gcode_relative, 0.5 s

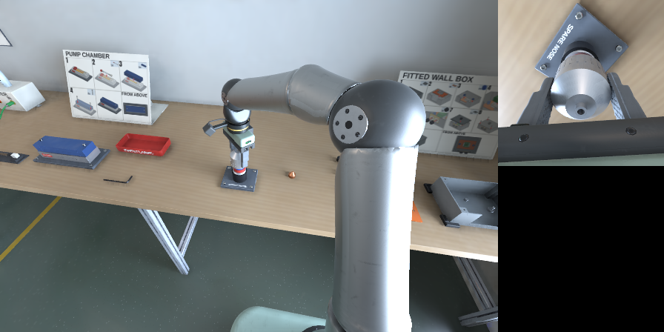R 512 282 107, 0 1 -100, 74 67 1, 56. Base. Head 10 46. Camera 12 164 594, 69 12 -72, 17 -99 0

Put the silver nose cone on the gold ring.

G91 G1 X0.3 Y0.0 Z-11.2 A0.0 B0.0 C0.0 S45.7
